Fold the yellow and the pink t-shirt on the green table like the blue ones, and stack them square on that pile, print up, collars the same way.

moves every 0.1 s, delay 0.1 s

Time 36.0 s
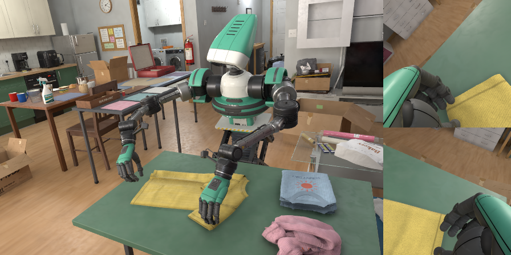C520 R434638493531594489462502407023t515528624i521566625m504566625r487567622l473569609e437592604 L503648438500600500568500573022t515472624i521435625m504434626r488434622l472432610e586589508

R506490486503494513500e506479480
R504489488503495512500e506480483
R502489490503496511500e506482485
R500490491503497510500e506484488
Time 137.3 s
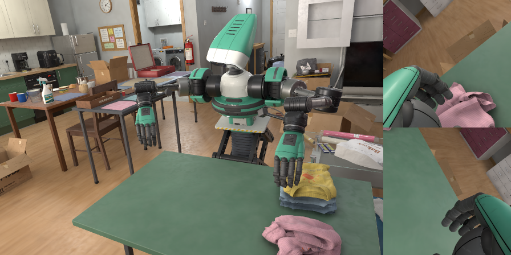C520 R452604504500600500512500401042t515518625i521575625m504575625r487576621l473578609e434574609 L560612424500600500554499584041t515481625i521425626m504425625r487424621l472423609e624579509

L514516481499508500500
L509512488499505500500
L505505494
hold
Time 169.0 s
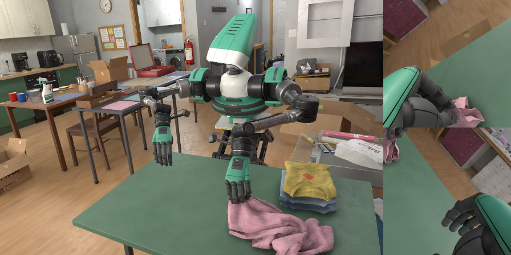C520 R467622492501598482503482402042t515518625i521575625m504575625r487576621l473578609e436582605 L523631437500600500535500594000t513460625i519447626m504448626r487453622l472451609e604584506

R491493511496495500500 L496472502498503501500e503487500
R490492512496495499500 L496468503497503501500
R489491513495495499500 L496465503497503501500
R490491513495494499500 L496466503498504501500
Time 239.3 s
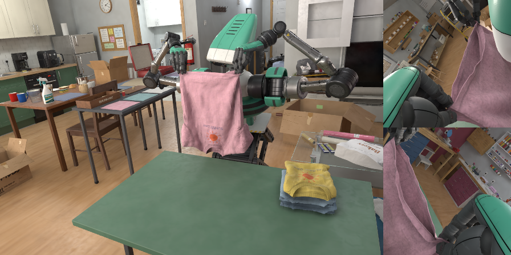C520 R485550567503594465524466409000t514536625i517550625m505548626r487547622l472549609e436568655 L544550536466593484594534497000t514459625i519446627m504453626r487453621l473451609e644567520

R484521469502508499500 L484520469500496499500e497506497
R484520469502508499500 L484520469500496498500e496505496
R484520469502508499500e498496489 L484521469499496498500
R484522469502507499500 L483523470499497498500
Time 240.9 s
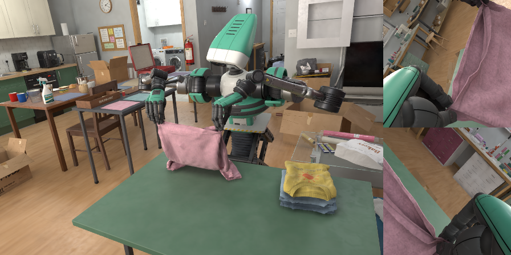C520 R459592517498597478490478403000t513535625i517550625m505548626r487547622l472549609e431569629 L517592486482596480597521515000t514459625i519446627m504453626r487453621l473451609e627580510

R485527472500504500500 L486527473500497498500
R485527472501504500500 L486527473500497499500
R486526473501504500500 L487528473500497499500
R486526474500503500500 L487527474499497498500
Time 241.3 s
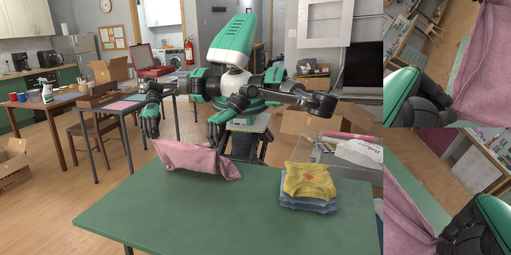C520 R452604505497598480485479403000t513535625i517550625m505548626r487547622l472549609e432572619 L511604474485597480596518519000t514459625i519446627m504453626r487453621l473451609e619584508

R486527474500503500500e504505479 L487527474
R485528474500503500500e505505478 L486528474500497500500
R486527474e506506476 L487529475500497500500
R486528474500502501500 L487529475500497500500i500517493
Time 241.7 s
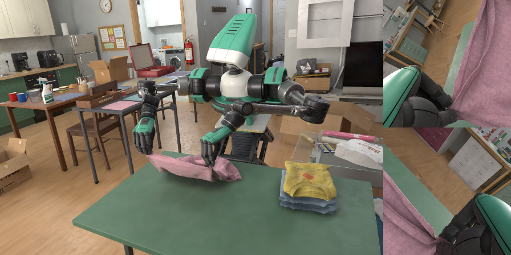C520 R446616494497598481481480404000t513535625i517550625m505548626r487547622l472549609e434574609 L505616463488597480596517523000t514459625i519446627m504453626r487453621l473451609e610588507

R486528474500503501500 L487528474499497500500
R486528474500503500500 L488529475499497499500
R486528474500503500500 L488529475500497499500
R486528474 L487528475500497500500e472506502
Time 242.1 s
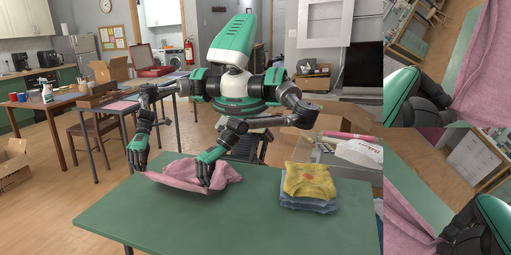C520 R440629483496598482478481404000t513535625i517550625m505548626r487547622l472549609e438579598 L500629452490597479595515526000t514458625i519445627m504453626r487453621l473451609e600593507

R486528474499502500500 L487529475498497502500e473507503
R485528475498503500500 L487529474496496503500
R485527474498503501500 L488529474496496503500
R486526475498502501500 L488526476496497503500
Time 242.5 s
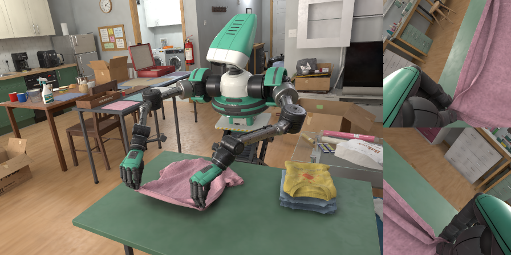C520 R434642473495598481475481405000t513535625i517550625m505548626r487547622l472549609e446586587 L494641441489597477594518530000t514458625i519445627m504453626r487453621l473451609e587596509

R489520480 L490521481497497503500
R492513487499502500500 L494514487
R496505494 L498506494
hold
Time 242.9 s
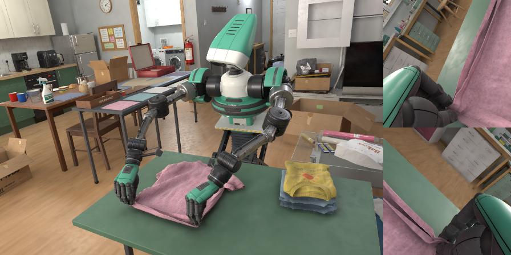C520 R430650465495598481472480406000t513535625i517550625m505548626r487547622l472549609e453591579 L490649433487596474592522533000t514458625i519445627m504453626r487453621l473451609e576598513

R500499500499500501500
L500500500
hold
hold
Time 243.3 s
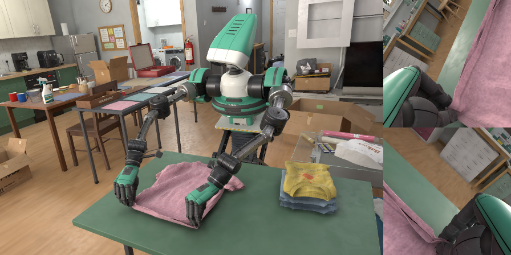C520 R430650465494598480473479406000t513535625i517550625m505548626r487547622l472549609e453591580 L490650433487595473592522533000t514458625i519445627m504453626r487453621l473451609e576598513

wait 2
R500498500
hold
R500498500
hold
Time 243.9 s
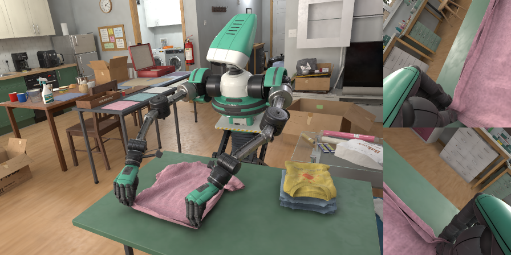C520 R430649465494598480473479406000t513535625i517550625m505548626r487547622l472549609e453591579 L490650433487595473592522533000t514458625i519445627m504453626r487453621l473451609e576598513

hold
hold
R499500500t504522492i502488496m500496497r500502500l500502501 L500499499499500501500t503479490i500514494m501504496r500498501l499499500
R498499499499500500500t503510496i503499499m499505499r500509501l498509501 L500499498498499501500t502493496i501503497m500494498r499490501l499494500
R498499498498500501500t502495499i502514501m499512499r499516501l499519501 L499499497498499501500t501510499i502491499m500483499r499484501l500486501
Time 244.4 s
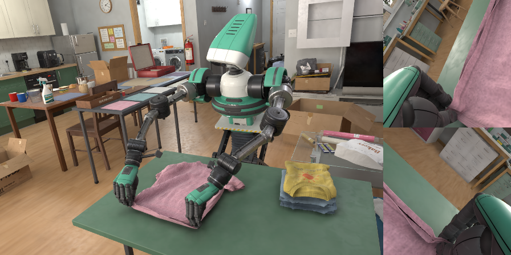C520 R430649465494598479473478406000t514537625i518551626m504550625r487550622l472551610e453591579 L490649433486595472591523533000t514458624i520445626m504451625r487450622l472449609e576598513

R498499497498500501500t501489499i502517501m500517500r500520501l501515500 L499499497497500501500t501517500i501488499m500485500r500482500l500481501
R498499497498500501500t500486500i502517499m500516500r500513500l501512499 L499499497497500502500t500519501i500486500m501483500l500487500
R498499497498500500500t500492500i502509499m500509500r501507499l501506499 L499499497497499502500t500511501i500493500m500492500r501493499l501494499
R498499498498500500500i501502499 L499499497t500503500m500496500l500497499
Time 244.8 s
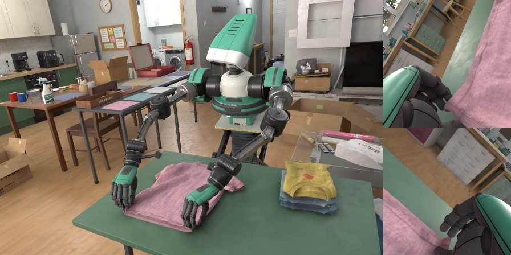C520 R428649463493597476473475407027t515525624i521568625m504567625r487568622l472568609e454592579 L489649431484593468591527533028t515475624i521431625m504432625r487433622l472432610e576599513

L500499499498500500500r500499500
L500499500t500499500l500498500
hold
hold
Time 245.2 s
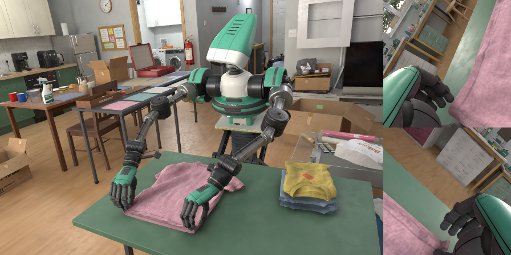C520 R428649463493597475473474407028t515525624i521568625m504568625r488569622l472570609e454592579 L489649431484593466591527532028t515474624i521432625m504432625r487432622l472430609e577599513

hold
R498492498499500501500 L499491497
R497483496498500501500 L498483494
R496475496498500500500 L499476494
R495472499498499500500e494486503 L501473496501499500500
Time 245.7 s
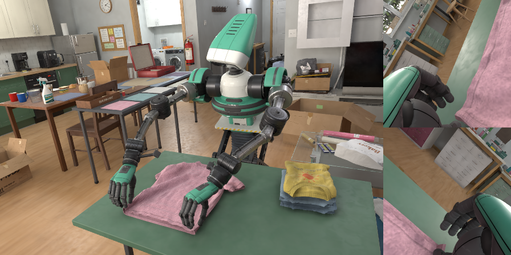C520 R427645462492596474473473408028t515525624i521568625m504568625r488569622l472570609e454590579 L489645429484593466591527532028t515474624i521432625m504432625r487432622l473430609e575596513

R496471504500498500500 L505470499503497500500
R498472509503498499500 L508471503505495499500
R500473515505497499500 L513473507506494498500
R500475520505497499500 L516475511505495498500e529487490
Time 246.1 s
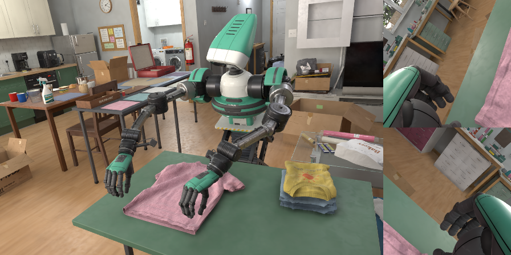C520 R426633464494597475475474407028t515525624i521568625m504568625r488569622l472570609e449583582 L491633429486595470589525538028t515474624i521432625m504432625r487432622l473430609e581591509

R501481519503498499500 L515481511504496499500
R502488514502499499500 L511487509503497500500
R501495507 L506495505
R500498502
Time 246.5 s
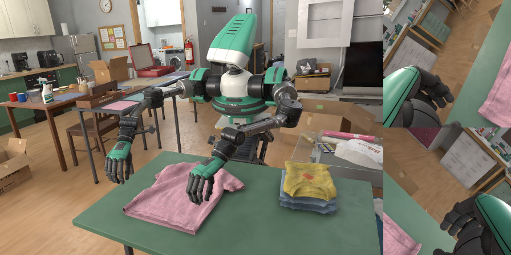C520 R426626471495598479477479405028t515525624i521568625m504568625r488569622l472570609e444580588 L497626434489596475587521544028t515474624i521432625m504432625r487432622l473430609e590588507

hold
hold
R500497512501497500500 L509496507501502499500
R501494524502494500500 L520494514502503499500
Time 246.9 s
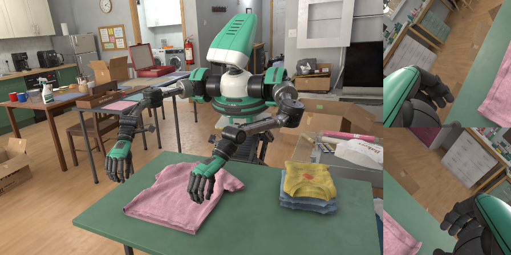C520 R427626472496598480478479405028t515525624i521568625m504568625r488569622l472570609e443580590 L497626434489596475587521544028t515474624i521432625m504432625r487432622l473430609e592588507

R501492535502491500500 L531492520503504498500
R503493542503489500500 L536492524504506498500
R503495545504489500500e482496540 L537494527505506498500
R504496545504489499500e485496539 L537496528505506498500e543498505
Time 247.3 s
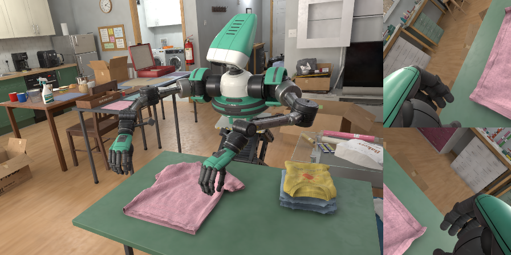C520 R427623487497598483491482402028t515525624i521568625m504568625r488569622l472570609e435579605 L510623443490597480591517539028t515474624i521432625m504432625r487432622l473430609e610589506

R506497545504488499500e489499538 L535497529505507498500e540496507
R508497544504488499500e492500537 L534496530504507498500
R511500544504488499500e494500536 L533499532505507497500
R513501543504488500500 L532500532505507497500
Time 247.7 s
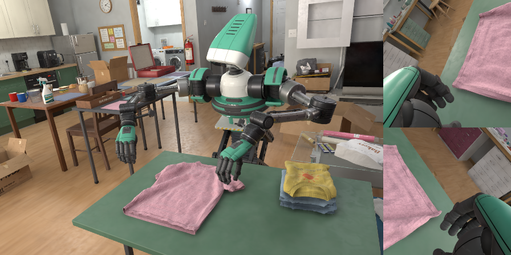C520 R430622506500599488507488401028t515525624i521568625m504568625r488569622l472570609e431579621 L525622455492599486594512531028t515474624i521432625m504432625r487432622l473430609e626587510

R514503542504488500500 L530502532505508497500
R514504542504487500500 L529504533505508497500
R514507543505487500500 L528507535505508497500
R515509542504488501500 L528509536504508497500
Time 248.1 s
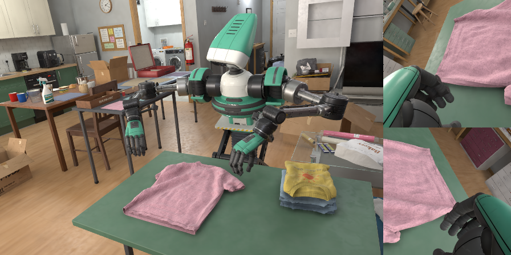C520 R436623524501600493525493403028t515525624i521568625m504568625r488569622l472570609e431579635 L538623469495600493598507521028t515474624i521432625m504432625r487432622l473430609e639587516

R516512542504488501500 L527511536504509497500
R516513540504488501500 L525512535505508497500
R513510532504490500500 L519510528504506497500
R508507521503493500500 L512507519503505498500
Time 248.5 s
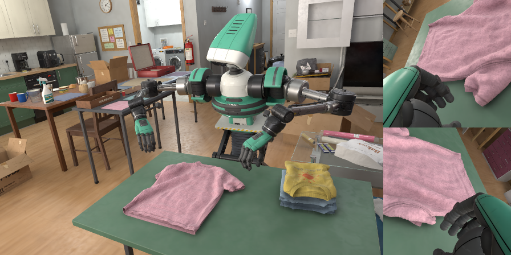C520 R443628541500600498541498409028t515525624i521568625m504568625r488569622l472570609e433580647 L549628484499600498599502510028t515474624i521432625m504432625r487432622l473430609e649586523

R504504510 L506503509
L502501503
hold
hold
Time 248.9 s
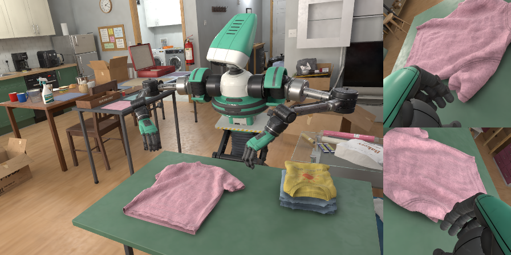C520 R445629545500600500545500411028t515525624i521568625m504568625r488569622l472570609e433580649 L552629488500600500600500506028t515474624i521432625m504432625r487432622l473430609e651585524

R501503497498499498500t500497500i500504500m500504500r500504500l500504500 L497501500500500502500t500503500i500497500m500497500r500497500l500496500
R501506494496498497500t500491500i500509500m500510500r500509500l500510500 L493504500500501504500t500509500i500492500m500491500r500491500l500491500
R502509491495496497500i500509500r500509500 L490507500499501506500t500509500i500491500m500491500r500491500l500491500
R503510488493495496500 L488508500499501507500t500507500l500494500
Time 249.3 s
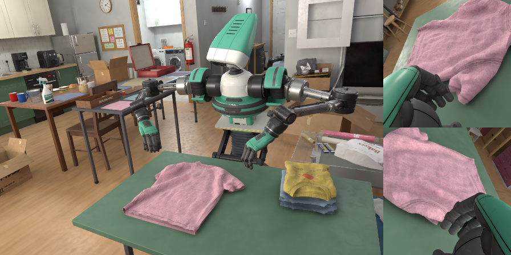C520 R445631543503600496547495412039t515520624i521574625m504574625r488575622l472577609e433580648 L550630488496600500600504506038t515479624i521427625m504426625r487426622l472424609e650586524

R504512487492495495500 L487507500500502508500
R504512487492495495500 L487508500500502508500r500499500
R503512487493495495500 L487508500499501508500
R503511487493495495500 L487508500499501508500
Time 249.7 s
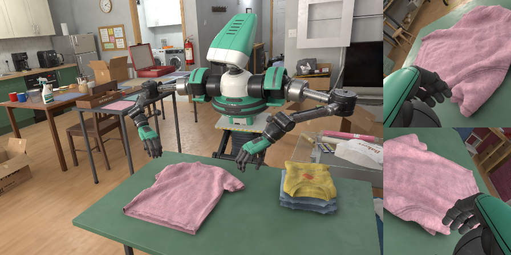C520 R447636537510599486553483417046t515516624i521577625m504578625r488578622l472580609e432583644 L544634488485599500599515503047t515484624i521422625m504422625r487422622l472420609e649589524

R504511488493496495500 L487508499500502508500
R504511487492496496500e499505490 L488508500500502508500
R504512487492495496500e499506488 L488508500500501508500e497504498
R503511488493495496500 L488508500499501507500
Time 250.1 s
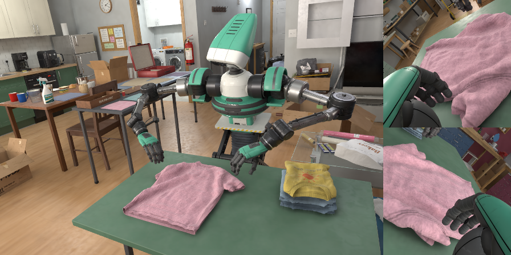C520 R449641531518596477557470423046t515516624i521577625m504578625r488578622l472580609e432586640 L538637488473596500596527501047t515484624i521422625m504422625r487422622l472420609e648591523

R502510491495496496500 L490506499499501506500
R502505494496498497500 L493504500500501504500
R501502497
L500500501500500501500
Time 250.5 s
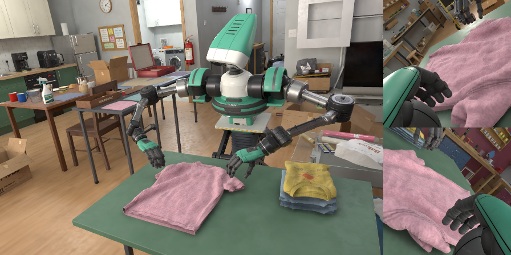C520 R450645527524593471559462429046t515516624i521577625m504578625r488578622l472580609e432589637 L534640487466594500594534500047t515484624i521422625m504422625r487422622l472420609e647593523

hold
hold
L500500500
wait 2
R501500501 L500500500
hold
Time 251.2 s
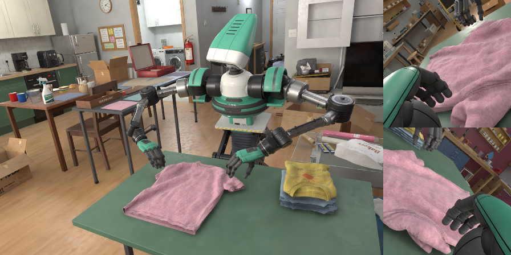C520 R450645527524593471559462429046t515516624i521577625m504578625r488578622l472580609e432589637 L534640488466594500594534500047t515484624i521422625m504422625r487422622l472420609e647594523

hold
R500500500
hold
R501500499 L500501501
R502502498 L499502501
R503503497 L497503501
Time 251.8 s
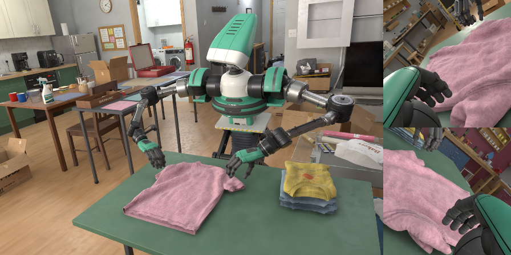C520 R451645527524593471559462429046t515516624i521577625m504578625r488578622l472580609e432589636 L533640488466594500594534500047t515484624i521422625m504422625r487422622l472420609e647594523

R504504496 L496504500
R505504495 L496506500
R505504495 L496506501
R505504495 L497506501
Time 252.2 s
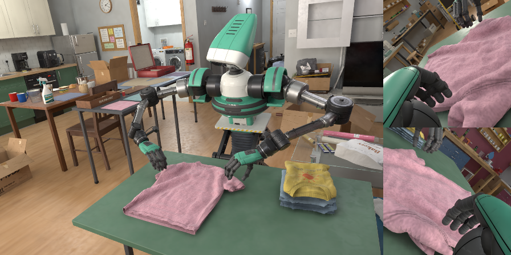C520 R452647525524593471559462429046t515516624i521577625m504578625r488578622l472580609e432590634 L532643488466594500594534500047t515484624i521422625m504422625r487422622l472420609e645595522

R505504496 L497506501
R505503496 L497507501
R505503495 L497508501
R505503495 L497508500
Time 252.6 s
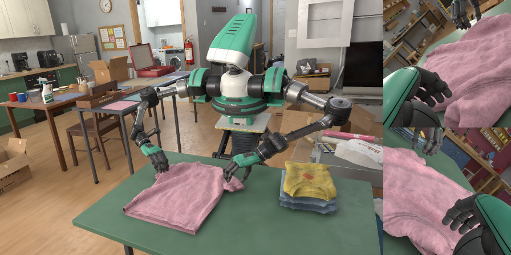C520 R454649523524593471559462429046t515516624i521577625m504578625r488578622l472580609e432591632 L530646488466594500594534500047t515484624i521422625m504422625r487422622l472420609e644597521

R505503495 L498508500
R504503497 L499507500
R502504499 L499507500
R501505500 L499507500
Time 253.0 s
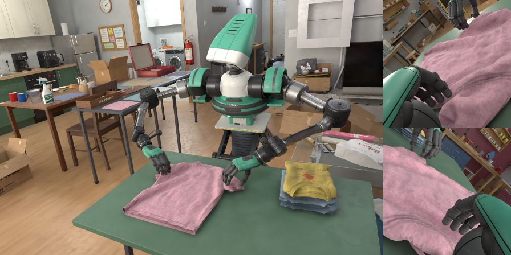C520 R456650521524593471559462429046t515516624i521577625m504578625r488578622l472580609e432592631 L530649488466594500594534500047t515484624i521422625m504422625r487422622l472420609e643598521

R500504500 L500505500
R500503500 L501503500
hold
hold
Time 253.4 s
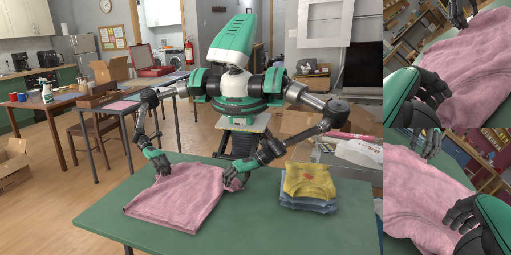C520 R456651521524593471559462429046t515517624i521577625m504578625r488578622l472580609e432592630 L530650488466594500594534500046t515483624i521422625m504422625r487422622l472420609e643599521

hold
R500501500t500499500
R500502501t500498501 Lt500502500
R497502503 L501501500
R495502506 L504501500
R492501509 L506501501
R491501512t500494500 L508500501t500504501
